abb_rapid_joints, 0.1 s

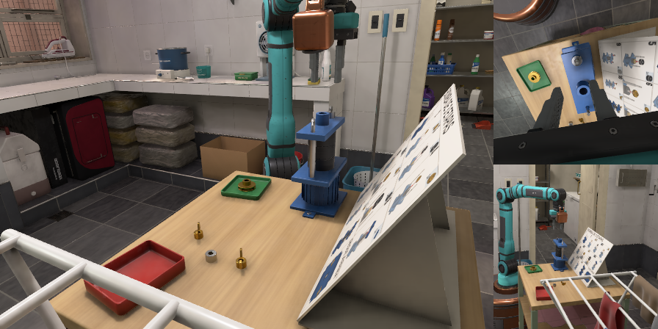R joints -15 -5 93 0 92 33, 585 140 1077, 0 0 -100, 32 95 0, 39. Camera 1333 107 1170, -91 -18 -36, -18 98 -5
MoveAbsJ [-15.0,-4.9,92.7,-0.2,91.9,33.4], vmax, fine, tool0;
g_MoveTo 38.9;

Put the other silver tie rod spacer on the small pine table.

MoveAbsJ [-16.8,-6.5,100.0,0.2,86.4,35.2], vmax, fine, tool0;
